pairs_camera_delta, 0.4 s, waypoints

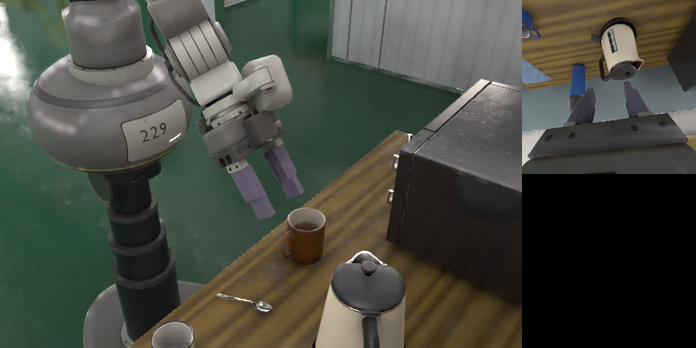R 24 33 698, 47 88 11, 65 -43 62, 51. Camera 723, -2 -83 -56

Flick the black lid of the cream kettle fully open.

position x=+82 y=+38 z=+21 rotation rx=-7.6 ry=+4.6 rz=-7.8
